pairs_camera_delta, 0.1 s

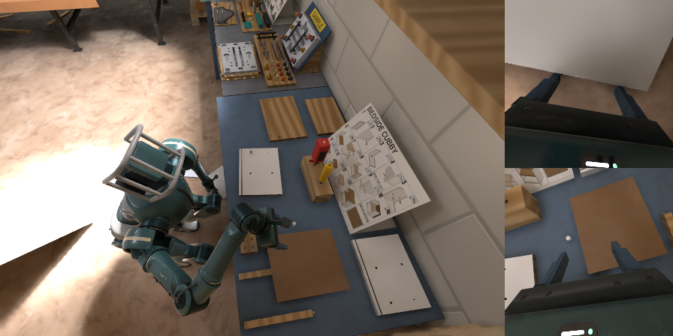R 97 216 772, 56 42 72, 7 84 -54, 80. L -306 182 1880, 12 38 92, 67 65 -35, 100. Base. Camera 1712, 1 -53 -85

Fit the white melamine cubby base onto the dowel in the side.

R: position x=+0 y=+0 z=+0 | L: position x=+4 y=-3 z=+2 rotation rx=+1.0 ry=+0.1 rz=-0.1 | base forward=+0 left=+0 turn_left=+0.0
